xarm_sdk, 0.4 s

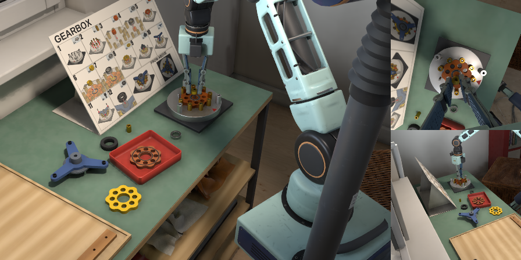R 581 -108 86, 0 0 -100, -65 -76 0, 19. Base. Camera -346 660 903, 59 -50 -63, -62 -78 4
arm.set_servo_cartesian([580.5, -108.5, 86.3, -179.9, 0.2, -40.5])
arm.set_gripper_position(116)
base.move(0.0, 0.0, 0.0)

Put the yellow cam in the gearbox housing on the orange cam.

arm.set_servo_cartesian([580.5, -108.5, 75.0, -179.9, 0.2, -40.4])
arm.set_gripper_position(1)
base.move(-0.1, 0.1, 0.0)
